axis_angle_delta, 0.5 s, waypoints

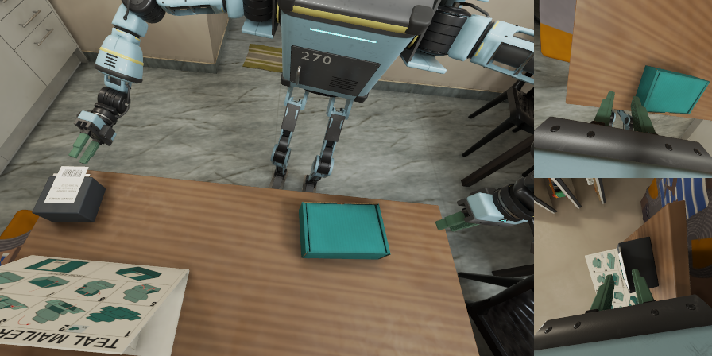R 569 -643 883, 99 0 -14, -14 -4 -99, 32. L 522 352 961, 7 -23 -97, 25 -94 24, 30. Base. Camera 815 -38 1497, -48 -9 -87, -26 96 4

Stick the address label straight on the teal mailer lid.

right position: 2.7 0.4 -0.4; rotation: 0.33 -0.94 0.07 1.5; gripper: 0.0
left position: 0.0 0.0 0.0
base: 0.0 0.0 0.0
